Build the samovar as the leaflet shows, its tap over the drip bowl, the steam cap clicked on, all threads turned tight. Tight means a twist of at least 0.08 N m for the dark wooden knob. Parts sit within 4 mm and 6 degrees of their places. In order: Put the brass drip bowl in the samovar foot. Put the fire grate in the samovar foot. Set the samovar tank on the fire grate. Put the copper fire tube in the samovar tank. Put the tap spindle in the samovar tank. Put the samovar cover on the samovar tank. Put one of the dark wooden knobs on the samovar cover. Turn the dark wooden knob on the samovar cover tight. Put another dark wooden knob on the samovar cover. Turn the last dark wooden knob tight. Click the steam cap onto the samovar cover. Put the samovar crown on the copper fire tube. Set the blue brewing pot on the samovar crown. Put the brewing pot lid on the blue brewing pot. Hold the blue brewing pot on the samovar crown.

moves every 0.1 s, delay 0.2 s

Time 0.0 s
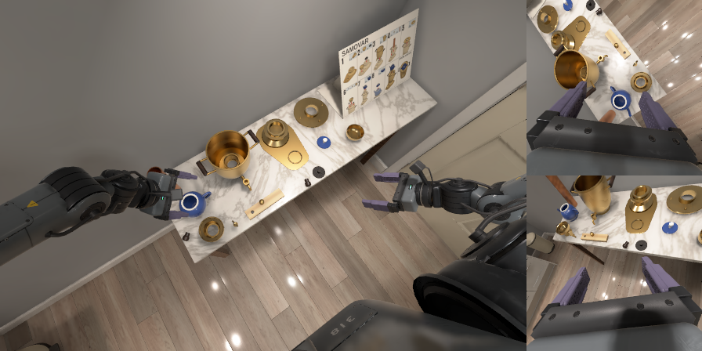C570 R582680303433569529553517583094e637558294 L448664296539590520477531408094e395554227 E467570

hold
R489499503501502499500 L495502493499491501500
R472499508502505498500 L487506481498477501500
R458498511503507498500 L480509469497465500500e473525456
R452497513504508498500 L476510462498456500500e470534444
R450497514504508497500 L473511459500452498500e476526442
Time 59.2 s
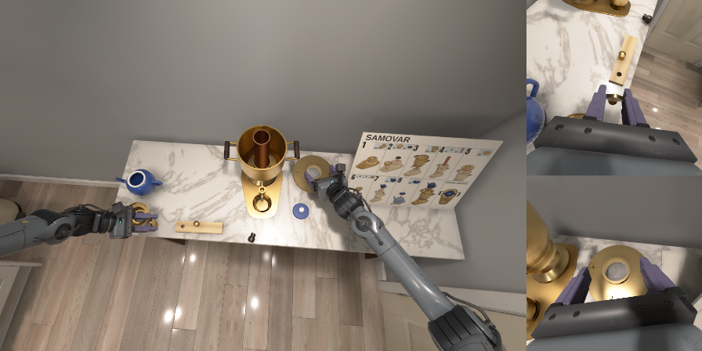C569 R551709336479562575596500527088e597638219 L409709289570571510514500401030e361588246 E505569

L530491510500487500500
L541488513500483500500
L545487515501480500500
L546486516501479500500
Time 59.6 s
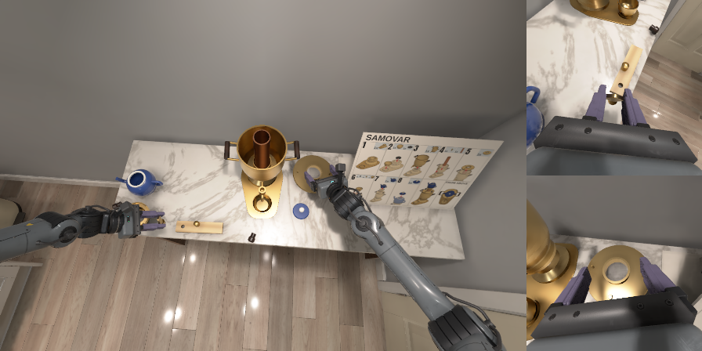C569 R551709336479562575596500527088e597638219 L415707291569571516523500403030e360588244 E505569

L546485516500479500500
L546485515500479500500e507509510
L546486515500479500500
L546486515500479500500
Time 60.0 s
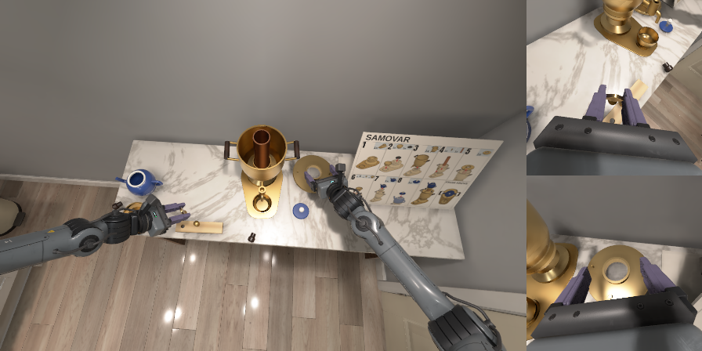C569 R551709336479562575596500527088e597638219 L435701298561571536551500414030e360590243 E505569

L546486515500479500500
L545486515501479500500
L544487514501479500500
L544487514500479500500
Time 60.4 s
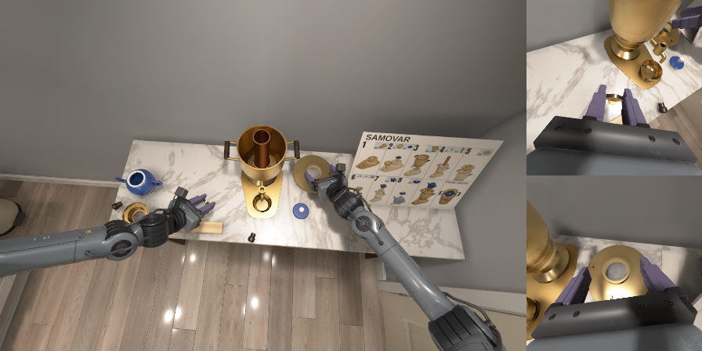C569 R551709336479562575596500527088e597638219 L458694305544571555578500438030e366597250 E505569

L545486514500479500500
L545485514500479501500e547529525
L544486513500479501500
L543487513501480500500
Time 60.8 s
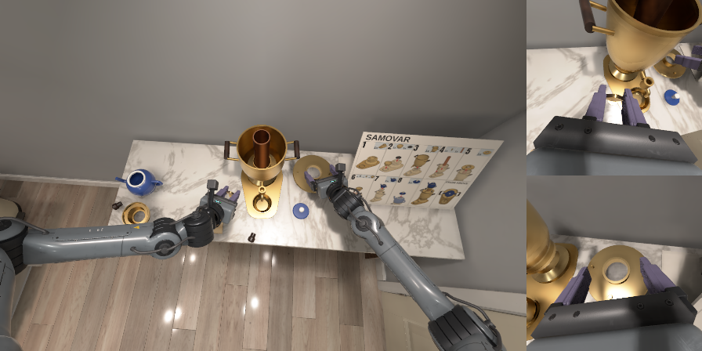C569 R551709336479562575596500527088e597638219 L475689310527570565592499462030e381610260 E505569

L540490511500481500500
L529497509500486501500
L518506505500491501500
L507508502
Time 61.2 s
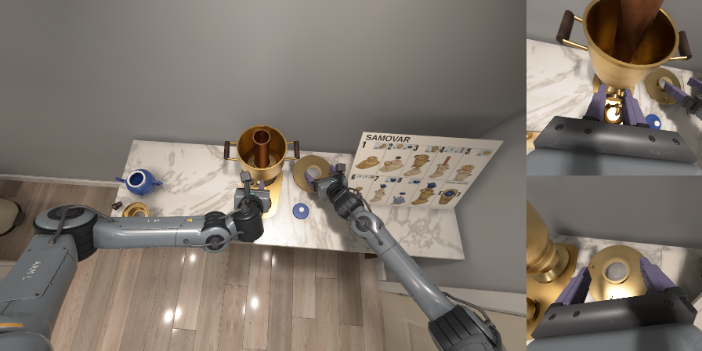C569 R551709336479562575596500527088e597638219 L496683316504571571600499494030e404621268 E505569

L502506500
L499504500
hold
hold
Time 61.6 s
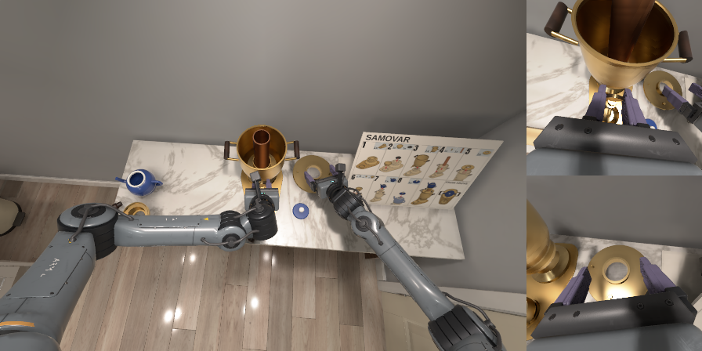C569 R551709336479562575596500527088e597638219 L499686317500571571600501500030e413623270 E505569

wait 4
L501502501500499499500
L501505501
L501507500
L501509500
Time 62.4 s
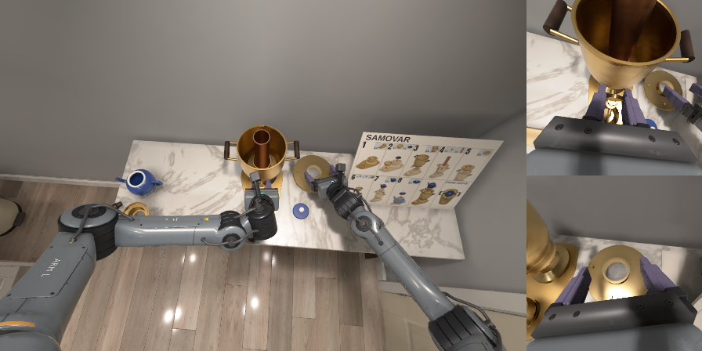C569 R551709336479562575596500527088e597638219 L499687317500571571600500500030e413624269 E505569

L500510500
L500511500
L500510499
L500509499
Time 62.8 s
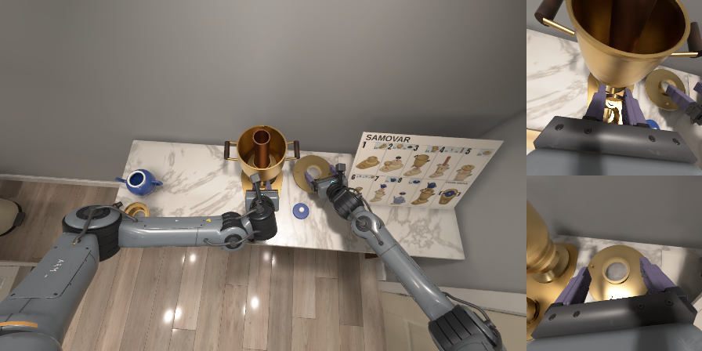C569 R551709336479562575596500527088e597638219 L499691317500571571600500500030e414624269 E505569

L500505500
hold
hold
hold
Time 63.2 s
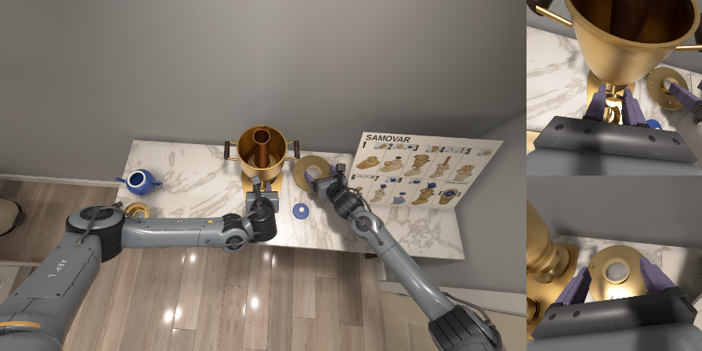C569 R551709336479562575596500527088e597638219 L499694317500571571600500500030e415625269 E505569

hold
hold
L500500500
hold
hold
hold
L500500500500500500517
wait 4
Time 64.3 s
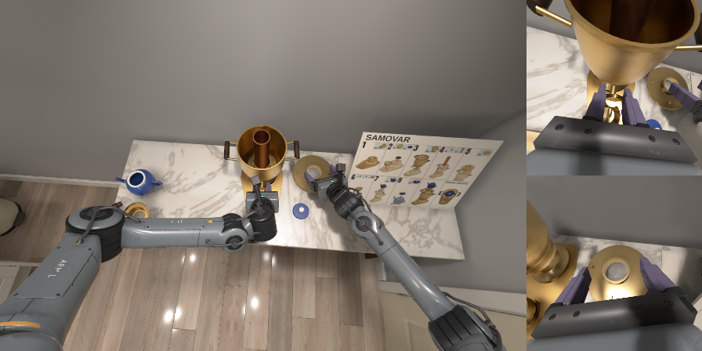C569 R551709336479562575596500527088e597638219 L499694317500571571600500500031e415625269 E505569

hold
R500502501 L500497498
R498510505 L500485493
R496517509 L497474488500501500500
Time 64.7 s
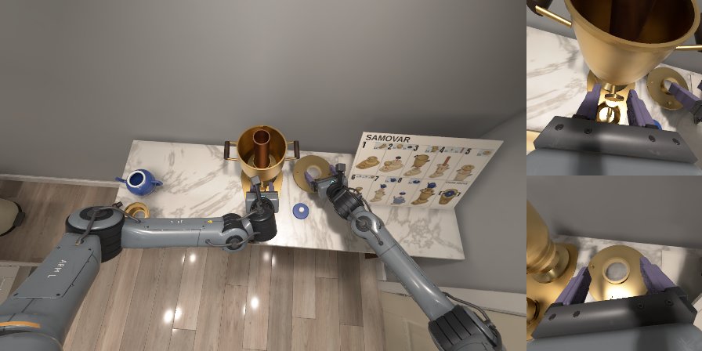C569 R551709336479562575596500527088e597638219 L499694317500571571600500500047e415625269 E505569

R495519511 L485473487499503501503
R496519510 L471479488499506501500
R496517509 L458493492498508501500
R497514507500500500460 L451505497498510501500
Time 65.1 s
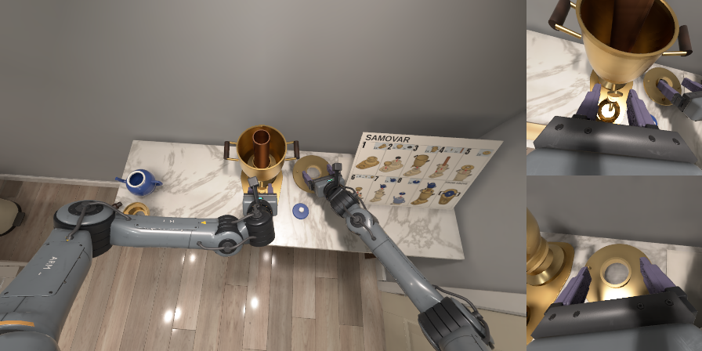C569 R550715339479562575596500527088e592640223 L497685312501571570600500498047e410621270 E505569

R499508504500500500460 L448511498498511501500e446485469
R500503500500500500460 L448511498498511501500e449480468
L448511497497510501500
R500500500500500500460 L448510499497510501500
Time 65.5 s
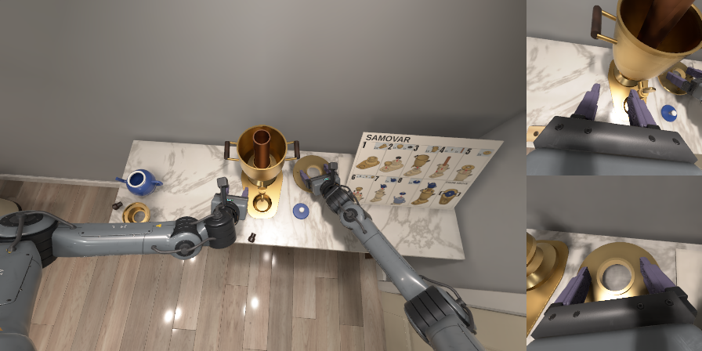C569 R549721342479562575596500527088e587640228 L476685310510573568599501484050e387614262 E505569

R500500501500500500460 L447510499498511501500
R500500501500500500490 L448510498498511501500
R500500501500500500490 L448510498498511501500
R500497501500500500490 L448510498498510501500
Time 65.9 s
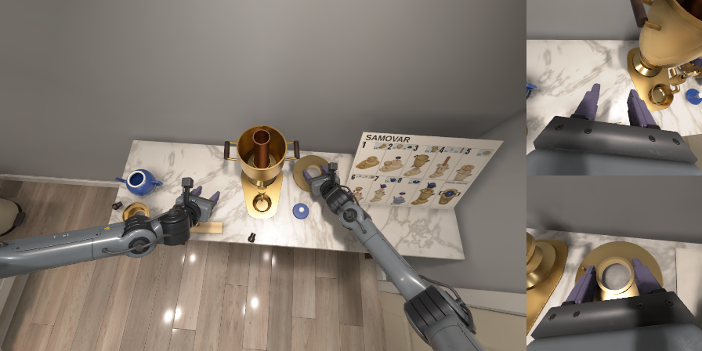C569 R549721342479562575596500527064e587640227 L453690310519575563595502468050e369602250 E505569

R500487500 L447510498497510502500
R500477501 L447510498497511502500
R501476501 L448510499498511501500
R500480501501500500500 L448510498498511501500
